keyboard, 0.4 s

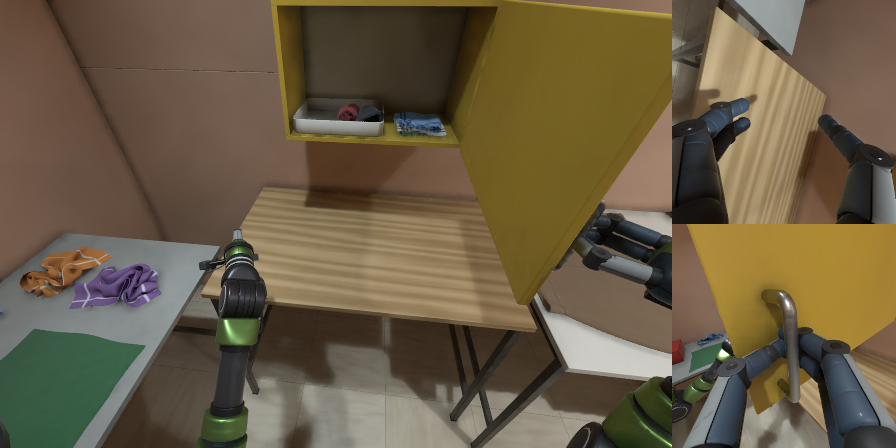R 303 245 289, -73 0 69, 69 0 73, 0, tips 0 0 142, 12 2 145, -12 2 145. L -260 554 550, -32 62 72, -8 -77 63, 76, tips 0 47 146, 12 -45 147, -12 -45 147. Base. Head 7 39. Camera 1475, 0 63 78, 100 0 0

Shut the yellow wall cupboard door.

R> a24 w4 q2
